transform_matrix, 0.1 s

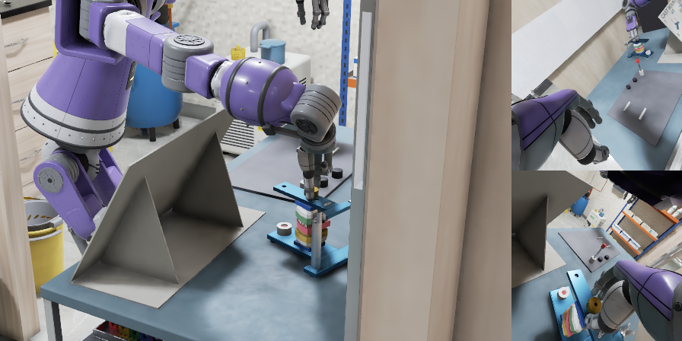R 523 -432 139, 1 1 -100, -1 100 1, 32, tips 15 23 124, 23 71 125, 7 71 125, -10 40 66. L 448 266 292, 0 0 -100, -71 71 0, 39, tips 15 -20 124, 24 -73 125, 7 -74 126, -10 -41 66. Base. Camera 647 -1857 798, -15 90 -40, 99 16 0
right matrix: -1.000 -0.010 0.009 0.523 -0.010 1.000 0.007 -0.432 -0.009 0.007 -1.000 0.139; gripper: 0.032; thumb: 0.015 0.023 0.124; index: 0.023 0.071 0.125; middle: 0.007 0.071 0.125; ring: -0.010 0.040 0.066
left matrix: -0.707 -0.707 0.002 0.448 -0.707 0.707 0.000 0.266 -0.001 -0.001 -1.000 0.292; gripper: 0.039; thumb: 0.015 -0.020 0.124; index: 0.024 -0.073 0.125; middle: 0.007 -0.074 0.126; ring: -0.010 -0.041 0.066
base: 0.000 0.000 0.000

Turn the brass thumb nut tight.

right matrix: -1.000 -0.006 0.003 0.523 -0.006 1.000 0.001 -0.432 -0.003 0.001 -1.000 0.139; thumb: 0.015 0.024 0.124; index: 0.023 0.070 0.125; middle: 0.007 0.070 0.125
left matrix: -0.707 -0.707 0.001 0.448 -0.707 0.707 0.000 0.265 -0.001 -0.001 -1.000 0.292; index: 0.024 -0.074 0.125; middle: 0.006 -0.074 0.126
